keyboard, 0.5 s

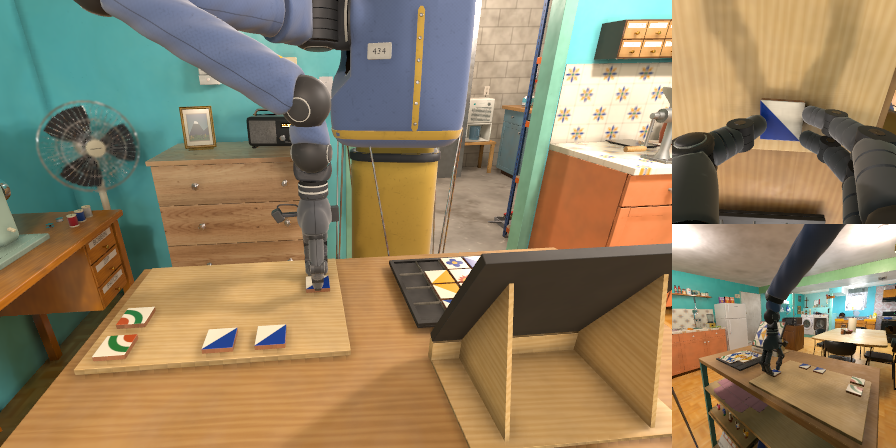R -48 403 684, 0 100 0, -9 1 100, 38, tips 0 -31 176, 15 29 178, -15 29 178. Camera 1296, -1 39 92, 100 2 0

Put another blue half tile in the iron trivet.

> f2 w1 x18 thumb 0 10 0 index 0 -11 0 middle 0 -11 0
